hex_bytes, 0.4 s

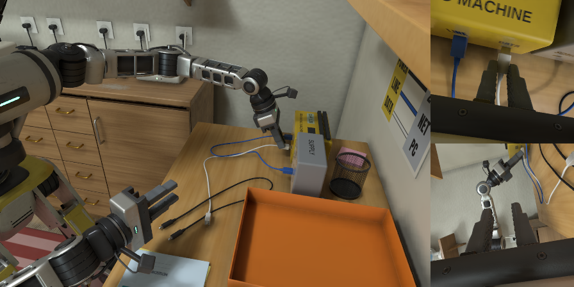R -87 423 463, 65 -1 76, 1 100 1, 26. L 207 500 775, 45 88 -13, -23 -3 -97, 15. Base. Camera 552, 1 55 84, 100 -1 0

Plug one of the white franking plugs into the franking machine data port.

800800800800800800C428687FD838800800800FFF800800800
